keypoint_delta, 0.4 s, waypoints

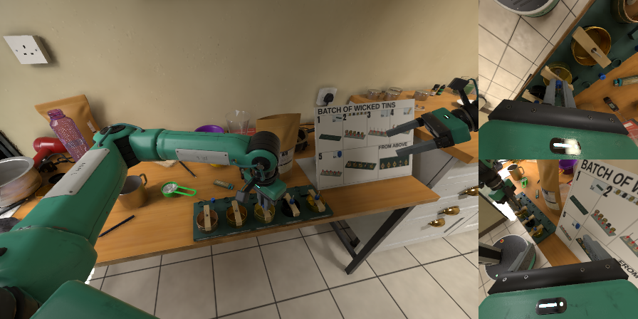R 448 284 443, -72 64 27, 35 0 94, 100. L 76 445 352, 11 99 9, -66 0 75, 12. Base. Head 18 38. Camera 518, 0 62 79, 100 0 0

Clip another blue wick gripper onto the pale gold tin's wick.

R500501500 L500494499508501490492501508 B500500500 E499500
